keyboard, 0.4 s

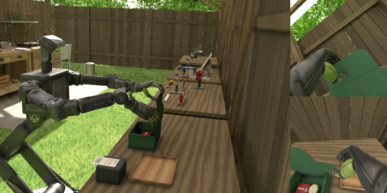R 53 485 1421, 27 72 63, 91 1 -41, 36, tips 15 20 124, 21 71 126, 4 71 126, -12 71 122, -28 75 109. L 99 418 1631, 78 57 -26, -56 82 12, 44, tips 15 -17 124, 21 -76 125, 4 -76 125, -12 -77 122, -27 -79 109. Base. Camera 1514, 1 25 97, 100 -5 0

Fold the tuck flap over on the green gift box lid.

R> x5 thumb 0 1 0 index 0 -2 -1 middle 0 -1 -1 L> x8 thumb 0 -5 0 index 0 5 0 middle 0 4 0 ring 0 5 0 little 0 5 0
